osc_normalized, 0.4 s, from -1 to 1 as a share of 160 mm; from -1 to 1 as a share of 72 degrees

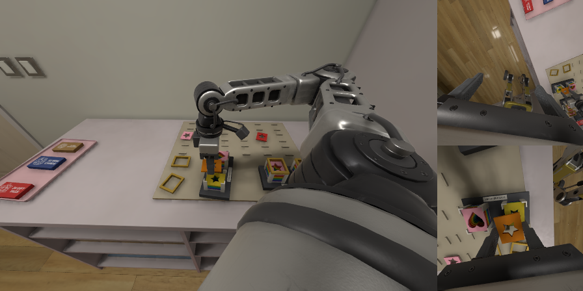R 313 -290 976, 0 0 -100, -62 78 0, 50. L 480 206 1340, 0 0 -100, 0 -100 0, 110. Base. Head -50 40. Camera 94 -65 1312, 49 -59 -64, -77 -64 0

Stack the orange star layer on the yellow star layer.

[-0.094, 0.017, -0.104, -0.002, -0.001, -0.071, 0.17, 0.000, 0.000, 0.000, 0.000, 0.000, 0.000, -1.00, 0.000, 0.000, 0.000, 0.000, 0.000]
